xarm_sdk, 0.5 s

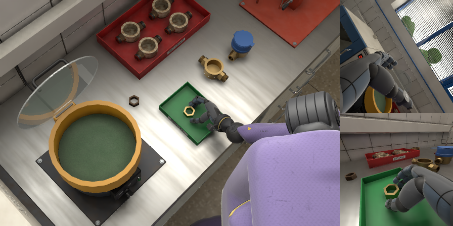R 219 -515 17, 71 -13 -70, -6 -99 12, 44, tips 17 11 105, 26 70 107, 7 70 107. L 413 51 496, -3 -98 17, -100 4 8, 83, tips 17 11 104, 26 -92 107, 7 -92 107. Camera 394 113 1408, -6 -41 -91, -100 1 6
right.set_servo_cartesian([219.1, -514.8, 16.6, 170.5, -45.2, 3.3])
right.set_gripper_position(454)
right.move_thumb(17.0, 10.7, 105.4)
right.move_index(26.3, 70.5, 106.7)
right.move_middle(7.2, 70.5, 106.7)
left.set_servo_cartesian([412.9, 51.2, 495.6, 24.1, -79.0, 63.9])
left.set_gripper_position(850)
left.move_thumb(16.7, 10.8, 104.2)
left.move_index(26.3, -91.7, 106.6)
left.move_middle(7.2, -91.7, 106.6)

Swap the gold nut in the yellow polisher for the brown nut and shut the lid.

right.set_servo_cartesian([257.4, -522.4, 57.9, 170.5, -45.6, 1.8])
right.set_gripper_position(580)
right.move_thumb(16.8, 4.0, 105.5)
right.move_index(26.3, 76.5, 106.7)
right.move_middle(7.2, 76.5, 106.7)
left.set_servo_cartesian([412.7, 51.2, 495.7, 23.8, -79.0, 64.2])
